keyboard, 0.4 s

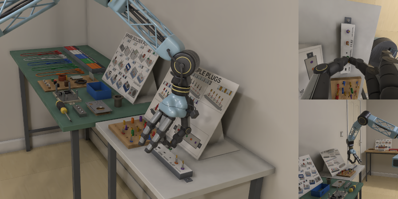R 94 595 1164, -12 99 -6, -87 -13 -47, 0, tips 0 -12 174, 30 104 173, 0 10 177, -30 96 176. Camera 676, 1 36 93, 100 -3 0

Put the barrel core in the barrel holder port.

> d2 f7 s2 e1
